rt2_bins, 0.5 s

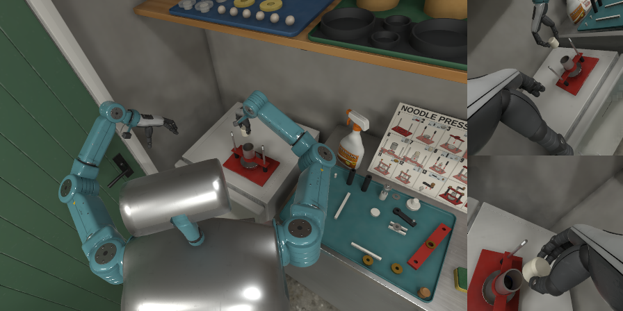R 609 -132 206, -1 0 -100, 93 37 -1, 31, tips 15 23 124, 24 68 125, 6 68 125. L 552 198 271, 0 0 -100, -50 86 0, 96, tips 15 12 123, 21 -106 124, 4 -106 125. Base. Camera -199 -162 986, 65 8 -76, -5 -99 -15

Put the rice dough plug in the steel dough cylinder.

0 132 131 76 128 129 124 213 129 128 128 128 128 128 129 128 129 128 128 128 128 128 128 0 128 128 128 128 128 128 128 128 128 128 128 128
